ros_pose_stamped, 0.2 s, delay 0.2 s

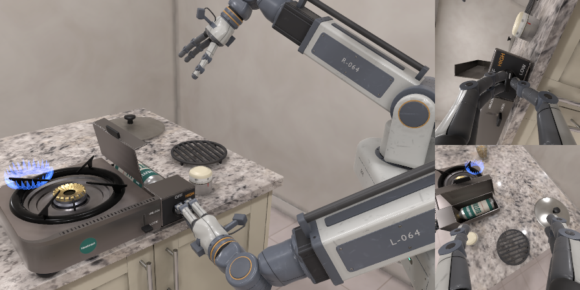R 598 -357 1229, 65 13 -74, 34 -93 13, 126, tips 0 -75 146, 12 74 147, -12 74 147. L 561 -26 968, 58 -81 -4, -26 -14 -96, 5, tips 0 13 145, 12 -9 145, -12 -11 146. Camera 440 711 1457, 7 -91 -40, -100 -8 2
right_pose: {position: {x: 0.5977, y: -0.3569, z: 1.2288}, orientation: {x: 0.916, y: 0.184, z: 0.357, w: 0.000}}
right_gripper: {position: 0.1261}
right_thumb: {thumb_x: 0.0000, thumb_y: -0.0749, thumb_z: 0.1456}
right_index: {index_x: 0.0115, index_y: 0.0736, index_z: 0.1468}
right_middle: {middle_x: -0.0115, middle_y: 0.0736, middle_z: 0.1467}
left_pose: {position: {x: 0.5612, y: -0.0265, z: 0.9677}, orientation: {x: -0.319, y: 0.646, z: -0.684, w: 0.111}}
left_gripper: {position: 0.0052}
left_thumb: {thumb_x: 0.0000, thumb_y: 0.0126, thumb_z: 0.1451}
left_index: {index_x: 0.0115, index_y: -0.0086, index_z: 0.1452}
left_middle: {middle_x: -0.0115, middle_y: -0.0108, middle_z: 0.1455}

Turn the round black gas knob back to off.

right_pose: {position: {x: 0.5973, y: -0.3568, z: 1.2290}, orientation: {x: 0.915, y: 0.184, z: 0.358, w: 0.000}}
left_pose: {position: {x: 0.5611, y: -0.0273, z: 0.9683}, orientation: {x: -0.411, y: 0.581, z: -0.702, w: 0.010}}
left_gripper: {position: 0.0000}
left_thumb: {thumb_x: 0.0000, thumb_y: -0.0010, thumb_z: 0.1392}
left_index: {index_x: 0.0115, index_y: -0.0027, index_z: 0.1432}
left_middle: {middle_x: -0.0115, middle_y: -0.0030, middle_z: 0.1428}
